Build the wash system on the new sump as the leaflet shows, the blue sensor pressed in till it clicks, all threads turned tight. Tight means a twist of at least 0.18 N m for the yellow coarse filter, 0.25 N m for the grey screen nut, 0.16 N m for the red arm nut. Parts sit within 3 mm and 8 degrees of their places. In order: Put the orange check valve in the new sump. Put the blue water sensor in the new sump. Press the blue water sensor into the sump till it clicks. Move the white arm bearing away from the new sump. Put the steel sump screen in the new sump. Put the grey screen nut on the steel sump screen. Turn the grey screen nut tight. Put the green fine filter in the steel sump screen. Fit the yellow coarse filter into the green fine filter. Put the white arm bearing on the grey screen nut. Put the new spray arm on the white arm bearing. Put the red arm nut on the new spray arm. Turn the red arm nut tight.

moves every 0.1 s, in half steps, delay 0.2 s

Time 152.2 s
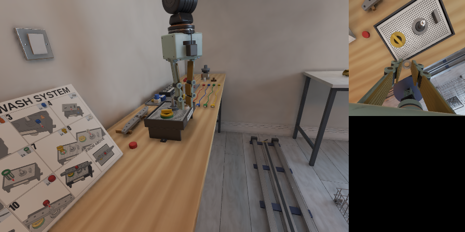C523 R509556408500600499582500558029e566387351

R470472570503432501500
R470476572503432501500
R473484569503434501500
R476496559503444501500
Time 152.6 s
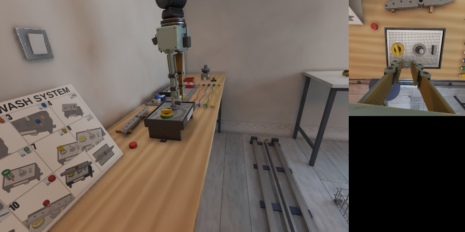C523 R501549425500600499535501594029e563390357

R481504547503456501500
R488510532505472502500
R493510517503486503500
R498504505503494501500
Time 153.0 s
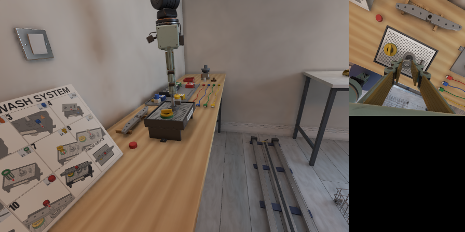C523 R496548437500600499497501600029e560395364

hold
hold
hold
R500502500
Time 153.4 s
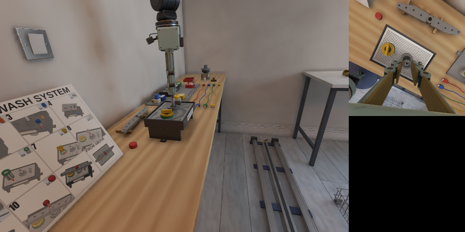C523 R496549438500600500492500600029e559396365

R502504499
R502508499
R502510499
R500512500
R500512500
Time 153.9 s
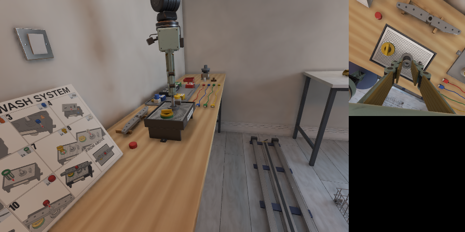C523 R496550438500600500493500600029e559396366

R500512500
R500512500
R500512500
R500510500
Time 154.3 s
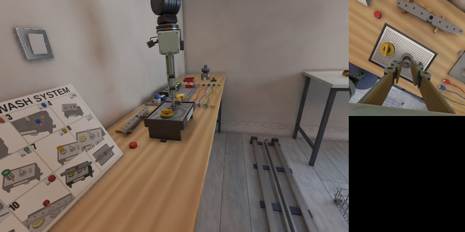C523 R496553438500600500493500600029e558397367

R500510500
R500512500
R500512500
R500510500
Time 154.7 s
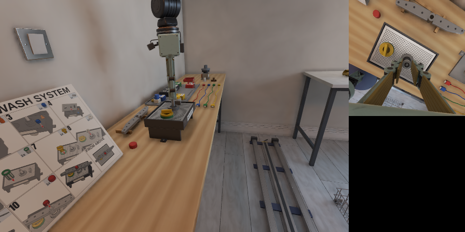C523 R496555438500600500493500600029e557398367

R500510500
R500512500
R500512500
R500512500
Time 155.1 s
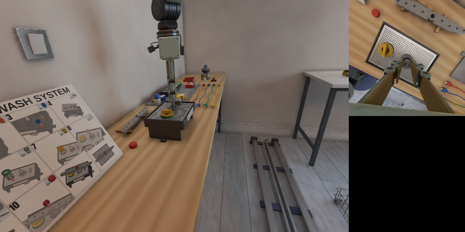C523 R496557438500600500493500600029e557399368

R500512500
R500512500
R500510500
R500510500
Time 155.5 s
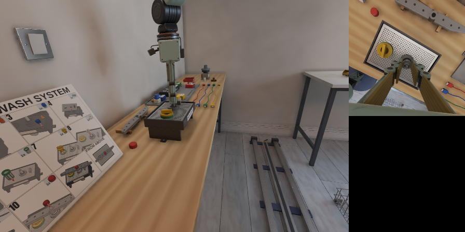C523 R496560438500600500493500600029e556400369

R500510500
R500512500
R500510500
R501506502
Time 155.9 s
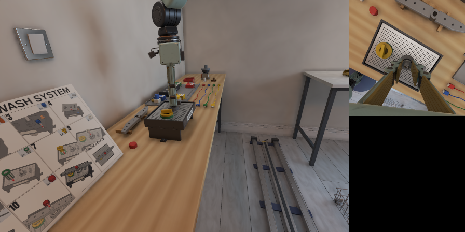C523 R496562438500600500493500600029e555401370

hold
hold
R500500500500500500513
hold
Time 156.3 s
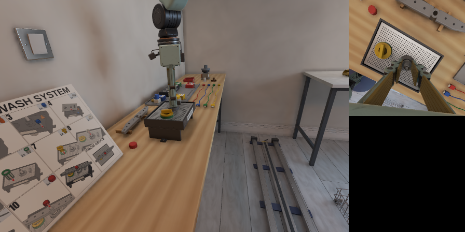C523 R496564438500600500493500600029e554401371

hold
hold
hold
R500492500
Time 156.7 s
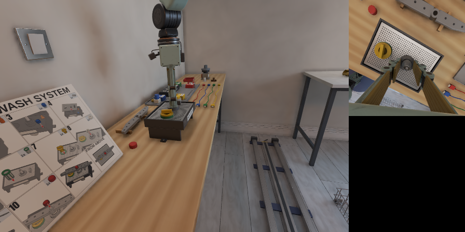C523 R496564438500600500493500600042e554401371

R500480500
R500462500
R494448500500496500500
R480444503500486500500
R463452509500474500516
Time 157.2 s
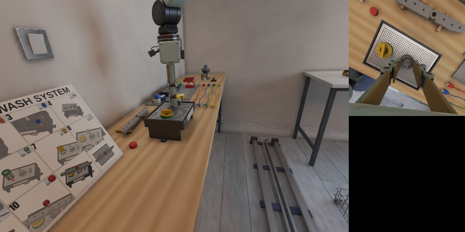C523 R496560438500600500493500600042e556400369

R441478512499460498500
R424504514499448498500
R413532518500440500500
R411546519501438502500
